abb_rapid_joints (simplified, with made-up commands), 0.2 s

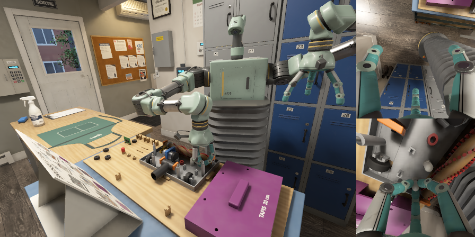R joints 76 37 -80 114 -139 115 62, 445 -145 52, 1 2 -100, -91 42 0, 10, tips 0 -13 146, 11 6 146, -12 7 146. L joints 127 52 -97 127 -97 116 -41, 343 225 287, 0 0 -100, 21 -98 0, 142, tips 0 82 147, 71 -41 147, -71 -41 147. Torso joints 366. Base. Camera 1006 -72 445, -91 -25 -34, -24 97 -7
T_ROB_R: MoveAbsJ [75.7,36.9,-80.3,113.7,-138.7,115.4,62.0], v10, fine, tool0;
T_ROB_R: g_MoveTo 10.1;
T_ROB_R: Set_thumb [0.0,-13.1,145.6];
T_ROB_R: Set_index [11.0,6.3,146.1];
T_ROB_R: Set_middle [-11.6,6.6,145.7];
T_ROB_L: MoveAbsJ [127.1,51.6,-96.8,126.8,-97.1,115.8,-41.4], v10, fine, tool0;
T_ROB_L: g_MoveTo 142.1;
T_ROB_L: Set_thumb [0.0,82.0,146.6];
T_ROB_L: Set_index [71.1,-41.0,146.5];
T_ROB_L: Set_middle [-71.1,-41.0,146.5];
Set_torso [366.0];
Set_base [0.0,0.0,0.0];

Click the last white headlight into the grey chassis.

T_ROB_R: MoveAbsJ [74.7,36.8,-80.7,113.3,-139.2,114.6,62.1], v30, fine, tool0;
T_ROB_R: g_MoveTo 0.0;
T_ROB_R: Set_thumb [0.0,-0.6,139.0];
T_ROB_R: Set_index [-5.9,-2.9,136.1];
T_ROB_R: Set_middle [5.2,-3.1,135.1];
T_ROB_L: MoveAbsJ [127.1,51.5,-96.9,126.6,-97.2,115.8,-41.5], v10, fine, tool0;
Set_base [0.0,0.1,0.0];
